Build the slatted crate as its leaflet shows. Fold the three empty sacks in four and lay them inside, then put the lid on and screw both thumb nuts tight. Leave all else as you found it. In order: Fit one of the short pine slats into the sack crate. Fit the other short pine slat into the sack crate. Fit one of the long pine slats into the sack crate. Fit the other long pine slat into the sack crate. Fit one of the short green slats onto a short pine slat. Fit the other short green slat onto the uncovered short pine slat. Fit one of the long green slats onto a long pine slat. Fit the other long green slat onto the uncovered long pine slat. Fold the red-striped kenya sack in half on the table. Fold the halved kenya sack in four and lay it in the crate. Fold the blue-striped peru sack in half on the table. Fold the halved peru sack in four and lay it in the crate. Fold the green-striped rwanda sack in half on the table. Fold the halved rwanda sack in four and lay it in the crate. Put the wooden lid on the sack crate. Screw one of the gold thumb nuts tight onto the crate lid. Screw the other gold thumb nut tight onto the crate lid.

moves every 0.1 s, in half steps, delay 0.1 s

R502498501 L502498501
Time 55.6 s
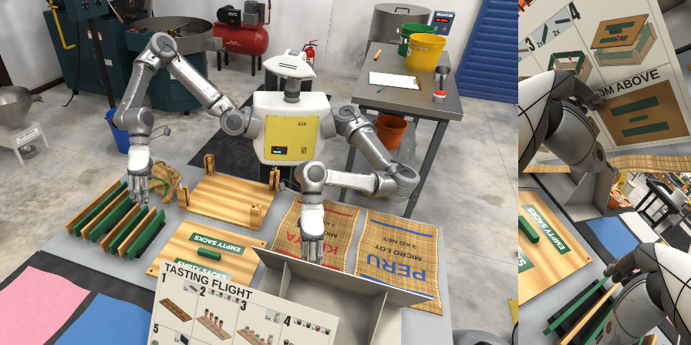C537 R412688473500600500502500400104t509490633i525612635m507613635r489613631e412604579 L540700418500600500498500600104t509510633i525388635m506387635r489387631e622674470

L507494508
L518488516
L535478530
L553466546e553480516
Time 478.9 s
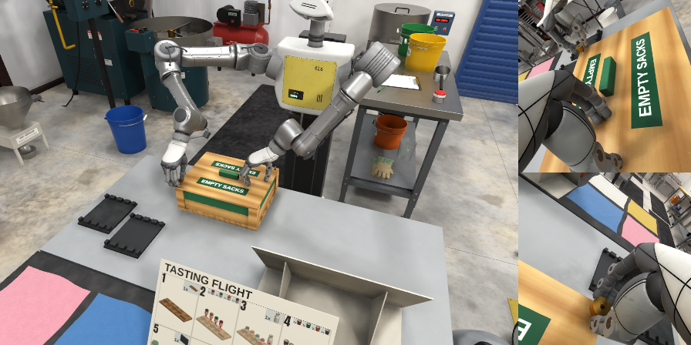C537 R433697495500600498458498409019t515530634i526566636m507566636r489547560e413617598 L505698502499600500599501512050t513482634i525416635m507417635r489416631e591586498

R503500502502538501500t495520494e509508469
R503502500502538501500t495519494 Lt500498499
R503500500502538501500t495519494
R502500501502538501500t495520494
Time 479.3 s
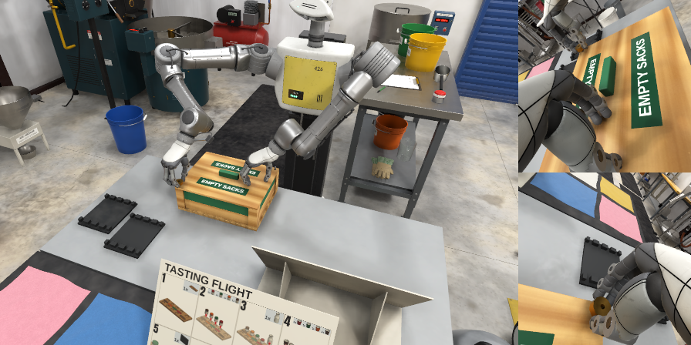C537 R433697495499600498433498426019t515530634i526566636m507566636r489547560e414619594 L505698502499600500599501512050t513482634i525416635m507417635r489416631e591586498

R503502500502538501500t495520494e513506464
R503500500502538501500t495520494
R503500502502538501500t495520494
R502502501500538500500t495520494
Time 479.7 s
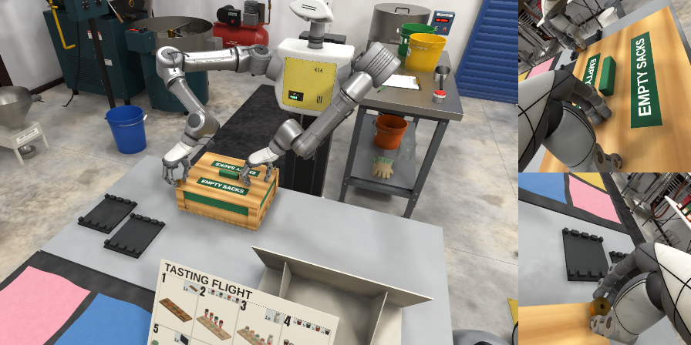C537 R433697495499600499415498447019t515530634i526566636m507566636r489547560e416620588 L505698502499600500599501511050t513482634i525416635m507417635r489416631e591586498

R503502500500538500500t495520494 Lt500498501
R503500500502538501500t495520494
R503500500502536501500t495520494e519504459
R502502501502536501500t494520494
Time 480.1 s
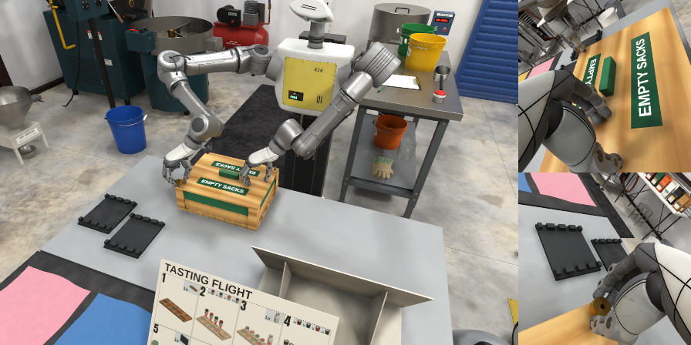C537 R433697495498600499404498471019t515530634i526566636m507566636r489547560e419622581 L505698502499600500599501511050t513482634i525416635m507417635r489416631e591586498

R503502502503538500500t494520494
R504500501503538500500t494520494
R503502500500538500500t494520494
R503500500500538500500t494520494
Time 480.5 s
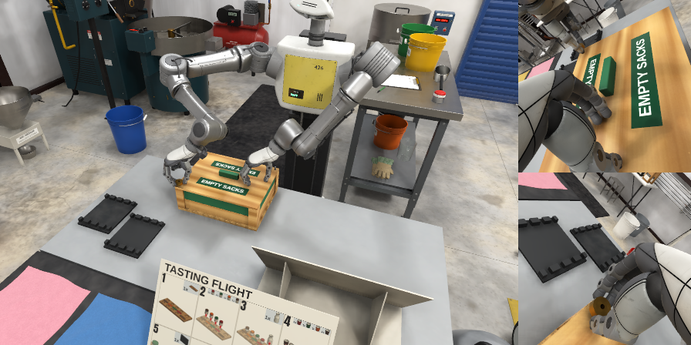C537 R433697495498600500400498498019t515530634i526566636m507566636r489547560e422622575 L505698502499600500599501511050t513482634i525416635m507417635r489416631e591586498

R504500501502538501500t494520494
R503502500502538501500t494520494e521506466 Lt500499499
R503502500501536498500t494520494
R502500501501536498500t494520494
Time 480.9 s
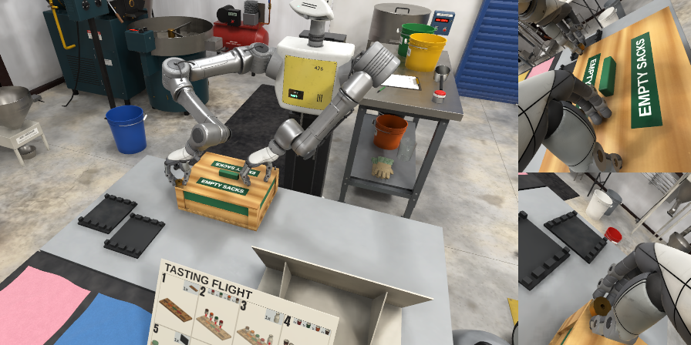C537 R433697495498600500402498522019t515530634i526565636m507566636r489547560e426624569 L505698502499600500599501511050t513482634i525416635m507417635r489416631e591586498

R502500501503538500500t494520494e521506466
R504502501502538501500t494520494e523494467
R504502501500538500500t494520493e526484467 Le502512494
R502502501500538500500t494520494e526480470 Lt500499501
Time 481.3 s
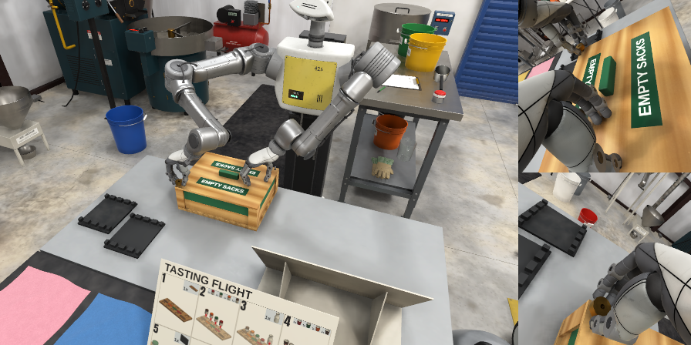C537 R433697495498600500413498550019t515530634i526566636m507566636r489547560e429624564 L505698502499600500599501511050t513482633i525416635m507417635r489416631e591586498

R503500500501534498500t494520493e526486470
R503500500501526498500t494520494m500493497e522488474
R502502501501516498500t494520494
Rt494520494 Lt500499500
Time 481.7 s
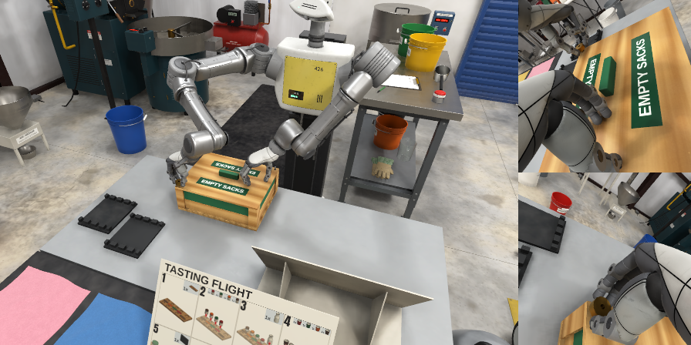C537 R433697495498600501427498568019t515530634i526565636m507566636r489547560e433620559 L505698502499600500599501512050t513482634i525416635m507417635r489416631e591586498

R502500501500502500500t494520494
Rt494520493
Rt494520493
Rt496510497i499495498m500496498
Rt500500501i500500501m500499500e506494495
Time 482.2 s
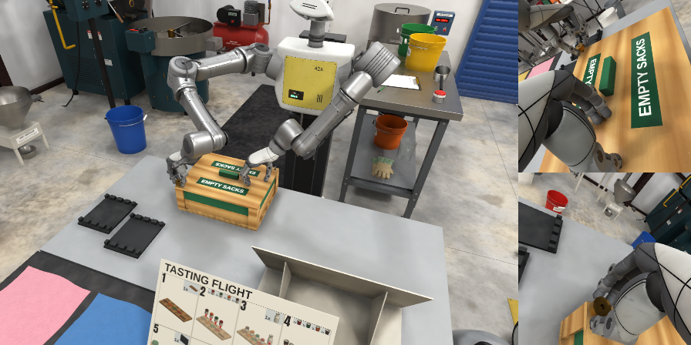C537 R433697496498600501428498569019t515530634i526565636m507566635r489547560e434619559 L505698502499600500599501512050t513482634i525416635m507417635r489416631e591586498

R503500500t500499500i500501500m500501500
R503500500500500497500i500501500e509488492
Rm500501500e509488492
R503496500498500499500t500499500i500501500m500501500
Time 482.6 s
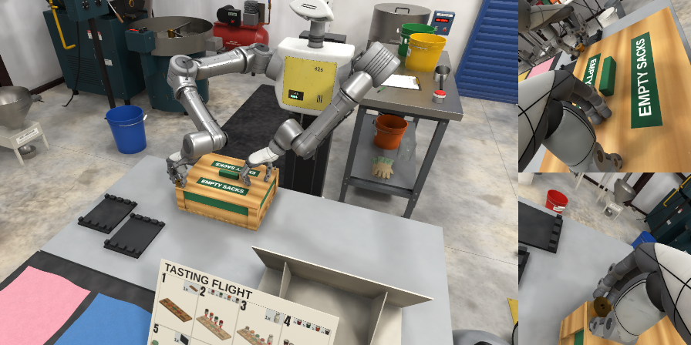C537 R433697496498600501428498569022t515528634i526567636m507567636r489547560e435617558 L505698502499600500599501512050t513482634i525416635m507417635r489416631e591586498

Rt499495500i500505500m500505500
Rt499492500i500512499m500512499r500498505
Rt498490500i499513499m500514499
Rt499494500m500509500r500499506
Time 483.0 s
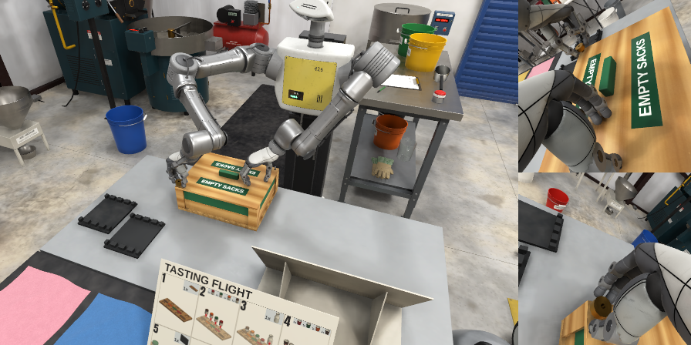C537 R433697495500600500428500569032t514524634i526573636m507573635r489547561e435616558 L505698502499600500599501512050t513482634i525416635m507417635r489416631e591586498

Rr500499506
Rt500501500r500499505
Rr500498504
R502498501498492499500r500499502
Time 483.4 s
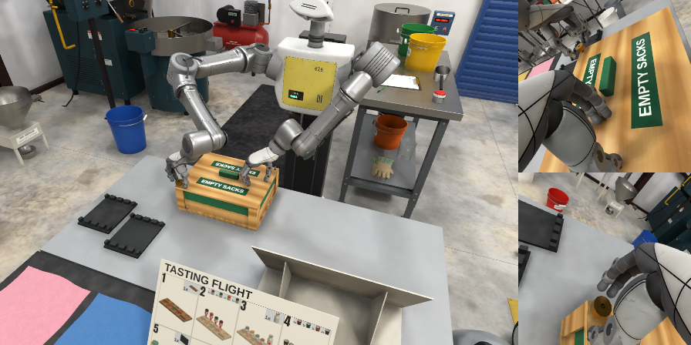C537 R433697495500600500428500569047t513518634i525582635m507582635r489544569e435616558 L505698502499600500599501512050t513482634i525416635m507417635r489416631e591586498

R502498501498480499500
R502498501500464500500
R502498501500448500500
R502498501500438500500
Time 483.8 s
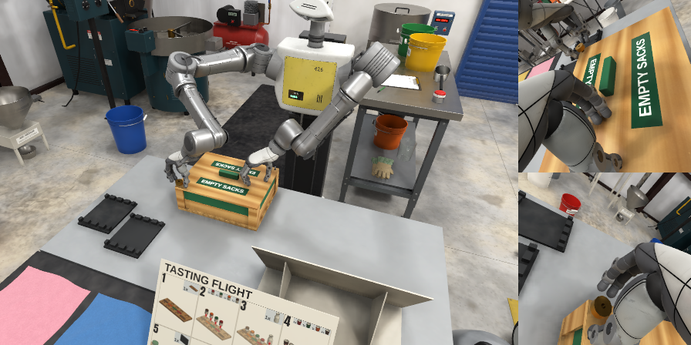C537 R433697495500600500419500558046t513520634i525582635m507582635r489543571e433615560 L505698502499600500599501512050t513482634i525416635m507417635r489416631e591586498

R503498502500434500500e476484534
R503498502500434500500
R502496501499434502500
R502498501497434500500
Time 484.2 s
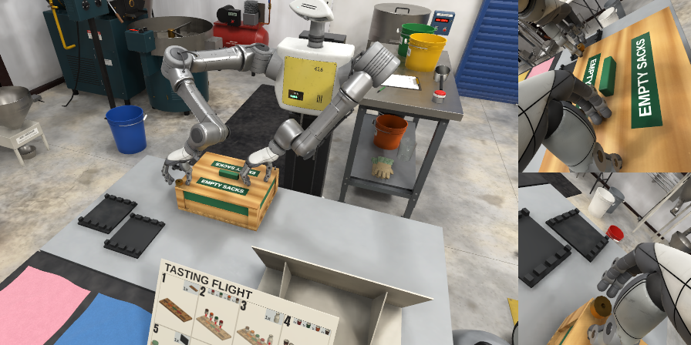C537 R433697495500600501401500515046t514520634i525582635m507582635r489543571e428612568 L505698502499600500599501512050t513482634i525416635m507417635r489416631e591586498

R502498501498434499500
R502498501498436499500e474494546
R502498501500436500500
R500498503500434500500
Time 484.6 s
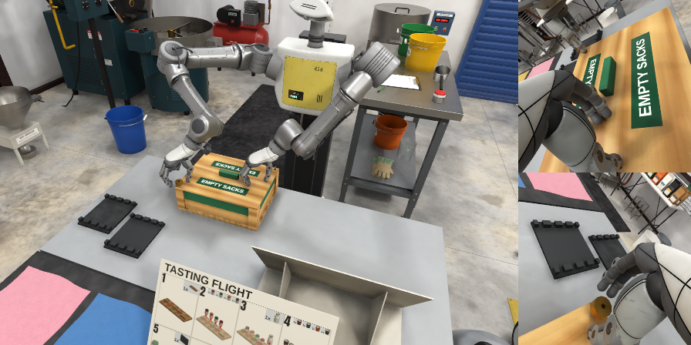C537 R433697495500600500405500467046t514520634i525582635m507582635r489543571e422611578 L505698502499600500599501512050t513482634i525416635m507417635r489416631e591586498

R500500503498434499500
R499500502498436499500e480496548
R500498500498436499500
R502496501498434499500
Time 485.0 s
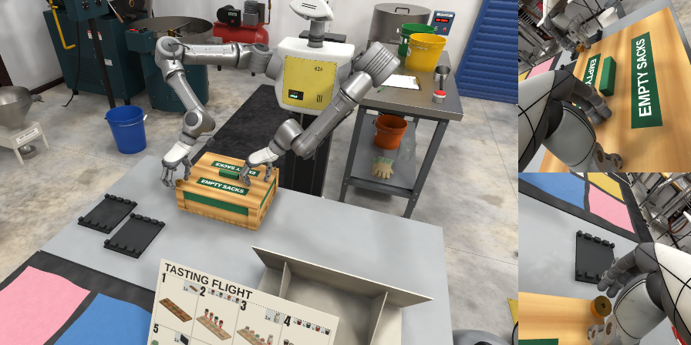C537 R433697495499600500431500427046t513520634i525582635m507582635r489543571e417610589 L505698502499600500599501512050t513482634i525416635m507417635r489416631e591586498

R502498501500434497500
R500498500500436497500e496486522
R498498499498436499500
R500498500498434499500
